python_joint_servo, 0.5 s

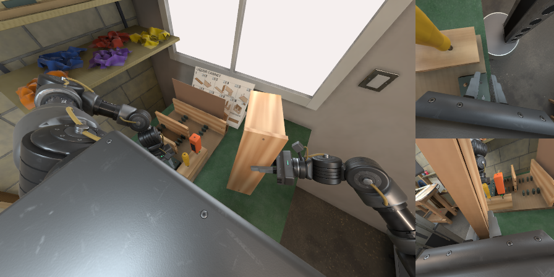R joints 48 30 -58 110 -59 15 56, 381 13 281, -32 87 -37, 95 29 -13, 15. L joints 46 77 -93 125 -46 -14 15, 236 360 89, -9 -34 -94, -94 33 -3, 22. Torso joints 877. Base. Head 34 55. Camera 111 40 761, 47 32 -82, 56 -83 0
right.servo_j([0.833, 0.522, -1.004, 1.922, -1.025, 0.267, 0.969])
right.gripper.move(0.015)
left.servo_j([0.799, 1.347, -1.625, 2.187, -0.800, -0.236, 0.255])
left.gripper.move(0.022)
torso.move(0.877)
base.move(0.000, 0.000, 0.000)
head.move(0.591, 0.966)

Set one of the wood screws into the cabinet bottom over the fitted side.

right.servo_j([0.849, 0.488, -0.999, 1.831, -1.110, 0.413, 1.219])
right.gripper.move(0.000)
left.servo_j([0.828, 1.300, -1.620, 2.160, -0.881, -0.257, 0.287])
